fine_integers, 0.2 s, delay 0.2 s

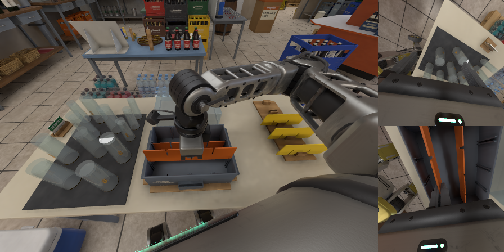R 278 -85 124, 0 0 -100, 96 -28 0, 2. L 355 378 257, 0 0 -100, 100 0 0, 110. Base. Head -19 50. Camera 113 -25 460, 60 -20 -77, -32 -95 0
27833,-8453,12434,-25170,-18777,4,235,35502,37798,25680,-22256,-22166,-18,11000,0,0,0,-3268,8787

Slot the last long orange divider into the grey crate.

27820,-8404,8941,-25205,-18799,-59,0,35508,37794,25674,-22255,-22166,-17,11000,-3,-5,0,-3267,8787
